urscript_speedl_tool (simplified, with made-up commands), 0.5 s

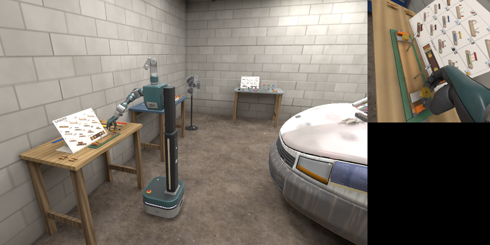R -696 705 1791, 1 100 0, -89 0 -45, 19, tips 14 29 124, 24 64 125, 6 62 125, -10 43 56, -22 42 51. Base. Camera 768, 0 33 94, 100 0 0

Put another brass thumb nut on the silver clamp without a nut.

speedl(in_tool([0.000, -0.001, 0.011, 0.00, 0.00, 0.00]), a=5)
rq_move(244)
set_thumb([0.002, 0.000, 0.001])
set_index([0.000, 0.000, 0.000])
set_middle([0.000, 0.000, 0.000])
set_ring([0.000, 0.000, 0.000])
set_little([0.000, 0.000, 0.000])
set_base([0.000, 0.000, 0.000])
